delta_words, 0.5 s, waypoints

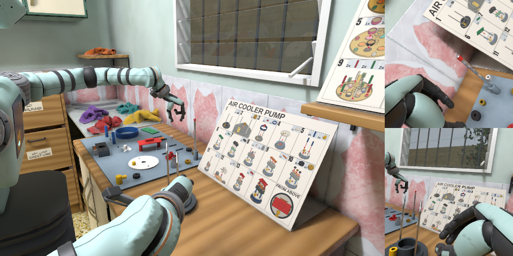R -46 301 454, -24 66 71, 70 -39 60, 7, tips 13 30 103, 18 48 104, 4 50 104. L -68 293 1001, -1 100 3, -97 -1 -24, 15, tips 13 -20 104, 13 -58 105, 6 -37 62. Base. Camera 464, 0 32 95, 100 1 0

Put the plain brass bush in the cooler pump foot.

R right 0 open 5t499497501i500503501m500502501 L right 74 down 101 near 2 tipaway 1 cw 5 open 2t500501500i500498500m500500500 B500500500
